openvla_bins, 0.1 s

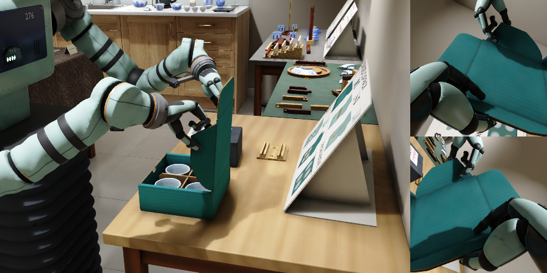R -5 3 886, 56 72 40, 57 -69 45, 19, tips 10 17 105, 13 59 105, 5 37 58. L 43 -62 1050, 42 90 -5, -15 13 98, 15, tips 10 -19 104, 14 -55 105, 5 -37 57. Base. Camera 521, -1 -93 -37

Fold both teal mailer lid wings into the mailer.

128 127 131 116 121 128 62 128 127 128 128 129 128 128 128 129 126 129 126 140 134 127 43 128 130 128 127 126 128 128 128 130 128 128 128
